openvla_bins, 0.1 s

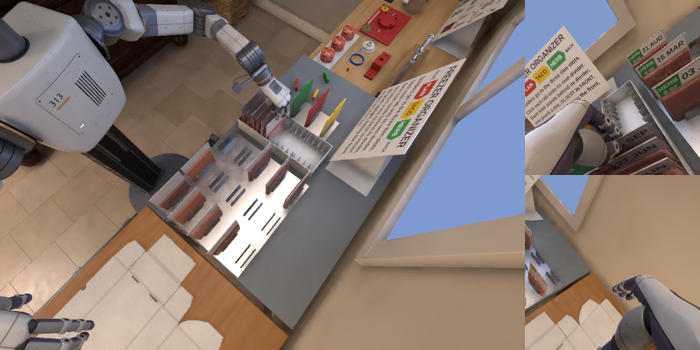R -334 223 385, -1 35 94, 93 35 -12, 96, tips 15 -12 123, 21 106 124, 4 106 125, -13 107 122, -28 104 102. L 55 -222 888, 8 39 92, -81 -50 29, 0, tips 15 -42 124, 24 -52 126, 6 -53 125, -10 -43 56, -22 -42 51. Base. Camera 906, 1 -35 -94

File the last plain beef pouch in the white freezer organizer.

128 128 128 128 128 128 255 128 128 128 128 128 128 128 128 128 128 128 128 128 128 128 128 128 128 128 128 128 0 128 130 128 128 126 128 128 126 128 128 128 128 128 128 128 128 128 128
